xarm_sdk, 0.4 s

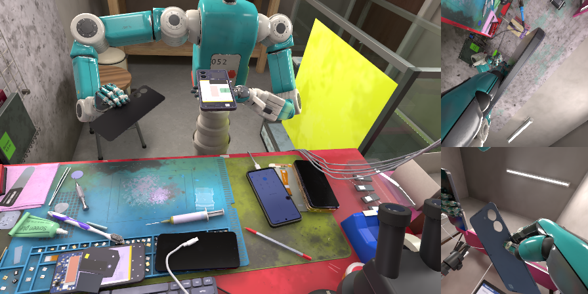R 307 -272 922, 72 69 6, -9 1 100, 0, tips 12 28 81, 13 34 83, 3 33 81, -8 30 80, -16 28 72. L 330 -67 1001, -1 -47 88, 0 88 47, 19, tips 31 -70 49, 18 -96 63, 2 -101 67, -12 -95 64, -26 -81 56. Camera 834 -178 1273, -71 19 -68, 16 98 10
right.set_servo_cartesian([307.1, -272.5, 921.5, 86.5, 4.0, 133.6])
right.set_gripper_position(0)
right.move_thumb(11.8, 27.9, 81.3)
right.move_index(13.4, 34.3, 83.1)
right.move_middle(3.0, 32.9, 81.3)
right.move_ring(-7.9, 30.2, 80.0)
right.move_little(-16.3, 28.4, 71.7)
left.set_servo_cartesian([330.4, -66.6, 1001.3, 28.2, -0.2, -0.3])
left.set_gripper_position(252)
left.move_thumb(31.3, -69.8, 48.9)
left.move_index(17.6, -95.9, 62.7)
left.move_middle(2.5, -101.1, 67.0)
left.move_ring(-11.8, -95.3, 64.4)
left.move_little(-26.1, -81.1, 56.0)

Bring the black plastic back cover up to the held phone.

right.set_servo_cartesian([305.5, -246.7, 986.6, 84.2, 7.7, 148.9])
right.move_thumb(9.8, 39.8, 76.4)
right.move_index(12.4, 23.2, 79.1)
right.move_middle(3.0, 31.9, 81.3)
right.move_ring(-7.9, 30.2, 79.0)
right.move_little(-17.3, 30.4, 72.1)
left.set_servo_cartesian([330.6, -66.7, 1001.9, 28.1, -0.2, -0.3])
left.set_gripper_position(256)
left.move_thumb(32.1, -69.5, 49.5)
left.move_index(17.9, -96.1, 63.0)
left.move_middle(2.5, -100.9, 67.6)
left.move_ring(-11.9, -95.1, 64.6)
left.move_little(-25.7, -80.9, 56.3)
